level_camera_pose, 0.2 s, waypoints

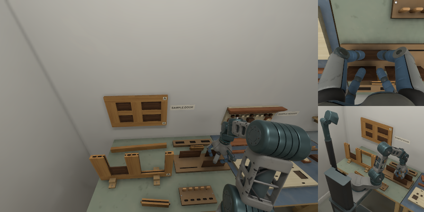R 386 663 428, 0 100 0, -75 0 67, 48, tips 0 -34 157, 34 0 157, 0 34 157, -33 0 158. Base. Camera 785, 0 52 86, 100 0 0
R596666357500600500425500567048t500500500i500500500m500500500r500500500 B500500500

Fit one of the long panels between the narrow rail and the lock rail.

R596668357500600500425500567040t500505500i497500500m500496500r505500500
